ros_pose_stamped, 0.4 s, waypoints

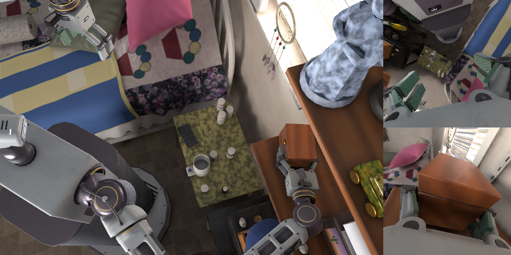R 449 -681 38, 85 40 -34, 42 -91 -1, 85. L 356 -28 316, -6 -5 -100, -5 100 -4, 112. Camera 48 -544 1013, 31 20 -93, 48 -88 -3
right_pose: {position: {x: 0.4490, y: -0.6815, z: 0.0376}, orientation: {x: -0.800, y: -0.174, z: -0.560, w: 0.128}}
right_gripper: {position: 0.0848}
left_pose: {position: {x: 0.3561, y: -0.0276, z: 0.3164}, orientation: {x: 0.022, y: -0.999, z: 0.022, w: 0.032}}
left_gripper: {position: 0.1120}

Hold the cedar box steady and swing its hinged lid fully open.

right_pose: {position: {x: 0.4328, y: -0.6654, z: 0.0650}, orientation: {x: -0.794, y: -0.187, z: -0.562, w: 0.138}}
right_gripper: {position: 0.0596}
left_pose: {position: {x: 0.3730, y: -0.0767, z: 0.2895}, orientation: {x: 0.093, y: -0.982, z: 0.094, w: 0.138}}
